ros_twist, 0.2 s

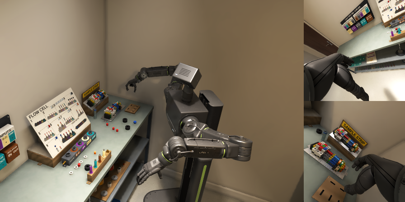R 278 -640 203, 1 0 -100, 83 -56 1, 50, tips 12 8 104, 20 70 105, 5 70 105, -8 34 55, -18 33 50. L 361 465 351, 0 0 -100, -100 0 0, 81, tips 13 10 103, 18 -89 104, 3 -90 105, -11 -90 102, -24 -88 86. Base. Camera 589 1232 1193, -22 -84 -49, -97 21 8

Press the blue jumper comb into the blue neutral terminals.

finished: true
